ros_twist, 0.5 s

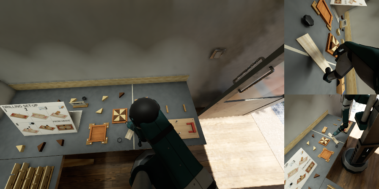R 76 449 64, 37 20 -91, -48 88 0, 33, tips 15 14 108, 16 80 109, 6 44 74. Base. Head 53 60. Camera -20 226 955, 30 40 -87, 79 -61 0

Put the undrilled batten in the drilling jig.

twist: {linear: {x: -0.023, y: 0.028, z: -0.107}, angular: {x: 0.06, y: 0.01, z: 0.05}}
gripper: {position: 0.033}
thumb: {thumb_x: 0.000, thumb_y: 0.000, thumb_z: 0.000}
index: {index_x: 0.000, index_y: 0.000, index_z: 0.000}
middle: {middle_x: 0.000, middle_y: 0.000, middle_z: 0.000}
cmd_vel: {linear: {x: 0.000, y: 0.000}, angular: {z: 0.000}}
head: {pan: 0.00, tilt: 0.00}
